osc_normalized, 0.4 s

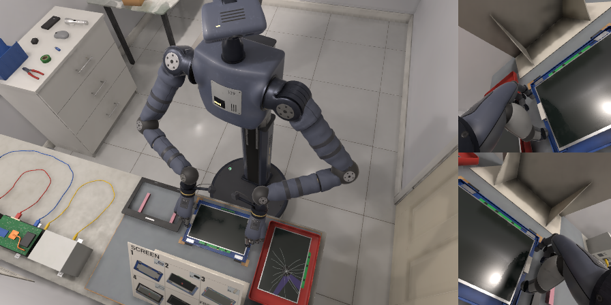R 461 -18 49, -2 -1 -100, 98 18 -2, 48, tips 15 3 125, 15 89 126, 6 43 74, -10 40 66, -21 39 60. L 407 248 49, -1 1 -100, -98 -21 1, 47, tips 15 -4 124, 15 -89 125, 6 -43 74, -10 -40 66, -21 -40 59. Base. Camera 705 428 1283, -42 -32 -85, -50 86 -8

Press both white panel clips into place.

[-0.150, -0.052, 0.033, -0.094, 0.119, 0.011, 0.19, 0.000, 0.053, -0.001, 0.002, -0.034, -0.002, 0.000, 0.000, 0.000, 0.000, 0.000, 0.006, 0.000, 0.000, 0.000, -0.150, -0.011, 0.036, 0.050, 0.141, -0.011, 0.18, -0.003, -0.031, 0.000, 0.000, 0.040, 0.000, 0.000, 0.000, 0.000, 0.000, 0.000, 0.000, 0.000, 0.000, 0.000, 0.000, 0.000, 0.000]
